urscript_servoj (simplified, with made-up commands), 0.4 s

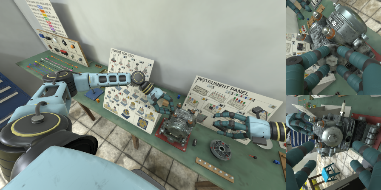R joints 22 32 -9 104 93 -93 113, 454 -128 1055, -2 84 -54, 17 -53 -83, 60, tips 18 -38 131, 19 38 131, -19 38 131, -19 -39 131. L joints 60 61 -75 108 124 -47 -25, 445 84 1015, 2 -84 -54, -68 38 -62, 12, tips 18 14 131, 19 -14 131, -19 -14 131, -19 13 131. Torso joints 768. Base. Head 31 49. Camera 120 41 1465, 56 34 -75, 52 -85 0
right: servoj([0.3920, 0.5636, -0.1631, 1.8131, 1.6159, -1.6276, 1.9663])
right: rq_move(117)
right: set_thumb([0.018, -0.038, 0.131])
right: set_index([0.019, 0.038, 0.131])
right: set_middle([-0.019, 0.038, 0.131])
right: set_ring([-0.019, -0.039, 0.131])
left: servoj([1.0392, 1.0734, -1.3174, 1.8802, 2.1614, -0.8198, -0.4393])
left: rq_move(229)
left: set_thumb([0.018, 0.014, 0.131])
left: set_index([0.019, -0.014, 0.131])
left: set_middle([-0.019, -0.014, 0.131])
left: set_ring([-0.019, 0.013, 0.131])
set_torso([0.768])
set_base([0.000, 0.000, 0.0000])
set_head([0.5483, 0.8502])

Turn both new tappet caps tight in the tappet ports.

right: servoj([0.3952, 0.5637, -0.1620, 1.8004, 1.6189, -1.6304, 1.9580])
right: set_thumb([0.018, -0.039, 0.131])
right: set_middle([-0.019, 0.039, 0.131])
right: set_ring([-0.019, -0.038, 0.131])
left: servoj([1.0337, 1.0299, -1.3307, 1.8626, 2.1351, -0.7946, -0.4075])
left: rq_move(228)
left: set_thumb([0.019, 0.013, 0.131])
left: set_ring([-0.019, 0.014, 0.131])
set_base([0.000, 0.000, 0.0011])
